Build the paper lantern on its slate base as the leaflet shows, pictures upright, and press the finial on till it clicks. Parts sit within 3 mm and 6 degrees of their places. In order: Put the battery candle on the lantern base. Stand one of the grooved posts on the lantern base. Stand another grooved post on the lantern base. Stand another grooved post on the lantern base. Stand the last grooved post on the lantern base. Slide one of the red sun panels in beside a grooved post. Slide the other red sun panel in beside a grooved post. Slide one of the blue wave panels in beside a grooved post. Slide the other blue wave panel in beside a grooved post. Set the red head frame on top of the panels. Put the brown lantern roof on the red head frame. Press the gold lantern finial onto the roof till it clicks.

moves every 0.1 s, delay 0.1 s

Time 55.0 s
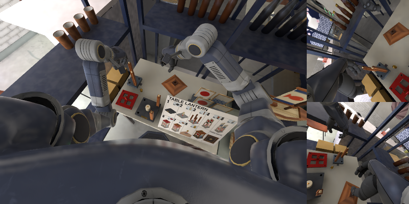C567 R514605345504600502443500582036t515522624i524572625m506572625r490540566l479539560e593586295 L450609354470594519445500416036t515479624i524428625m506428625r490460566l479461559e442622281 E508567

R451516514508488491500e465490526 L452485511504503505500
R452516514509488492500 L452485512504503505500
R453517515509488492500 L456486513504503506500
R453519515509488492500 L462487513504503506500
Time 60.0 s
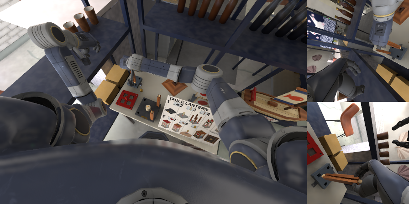C567 R464629369510582557402500518017t516531624i524562625m507562625r490540559l478541553e558579310 L420599364461587530439501421036t515479624i524428625m506428625r490460566l479461559e432616288 E508567

R514454481500475500500
R517460475500474500500r499502499
R520469472499473500500
R522478470499473499500
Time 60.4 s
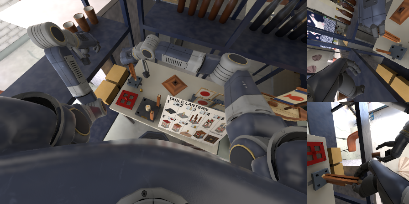C567 R470612359488582556402500479017t515531624i524562625m507562625r490542557l478541552e574571310 L420599364461587530439501421036t515479624i524428625m506428625r490460566l479461559e432616288 E508567

R522489469499473500500
R522499468499473500500
R520509470500473500500
R518520473500473500500e509519489
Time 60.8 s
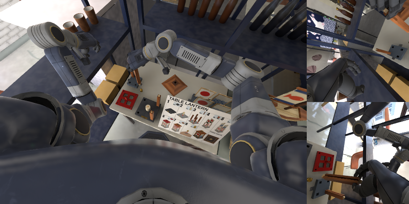C567 R479611346467582547419501442017t515531624i524562625m507562625r490542557l478541552e583577305 L420599364461587530439501421036t515479624i524428625m506428625r490460566l479461559e431616288 E508567

R516532476499473500500e502520491 L501499499
R513542481499474500500e494522492
R510547486499476500500e488520495
R508547488499479500500e484516498
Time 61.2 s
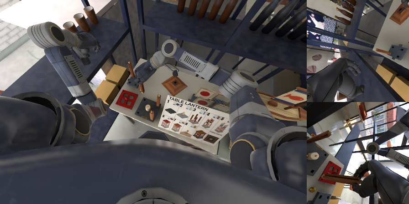C567 R484628337451582531447500415017t515531624i524562625m507562625r490542557l478541552e582586302 L420599364461587531439501420036t515479624i524428625m506428625r490460566l479461559e431616288 E508567

R506541491500484499500
R503532495500492499500
R501522498 L501499498
R501513499
